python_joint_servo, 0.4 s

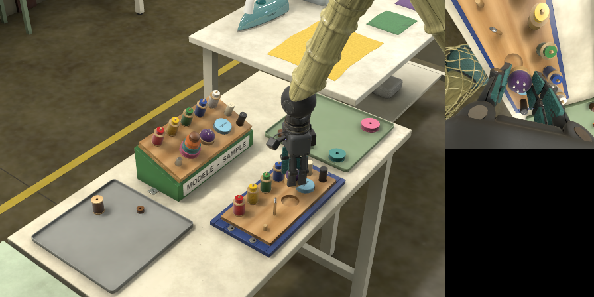R joints 146 2 -18 128 21 -20 -55, 550 -365 99, -1 -1 -100, 33 -94 1, 42. Torso joints 657. Base. Camera 577 1019 1204, 9 -80 -60, -99 -12 0
arm.servo_j([2.556, 0.040, -0.306, 2.240, 0.360, -0.357, -0.958])
arm.gripper.move(0.042)
torso.move(0.657)
base.move(0.000, 0.000, 0.000)

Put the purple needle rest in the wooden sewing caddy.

arm.servo_j([2.494, 0.065, -0.244, 2.239, 0.355, -0.278, -0.969])
arm.gripper.move(0.033)
